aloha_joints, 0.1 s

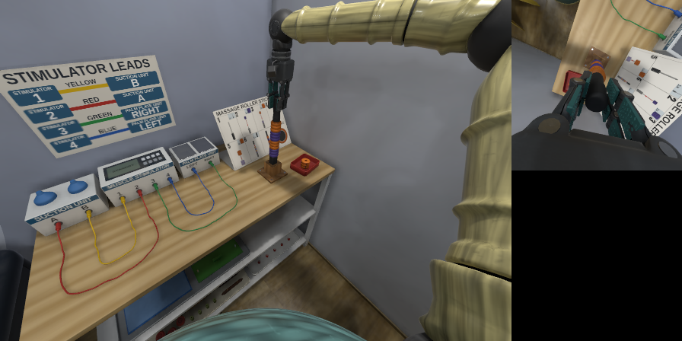R joints 132 32 54 82 -54 -86 90, 822 -200 352, 0 0 -100, 79 61 0, 29. Torso joints 538. Head -9 40. Camera 134 -13 616, 76 -11 -64, -15 -99 0
[2.304, 0.556, 0.945, 1.437, -0.946, -1.500, 1.571, 0.25, 0.538, -0.149, 0.701]

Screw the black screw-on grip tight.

[2.346, 0.527, 0.867, 1.436, -0.889, -1.460, 1.998, 0.17, 0.539, -0.150, 0.700]
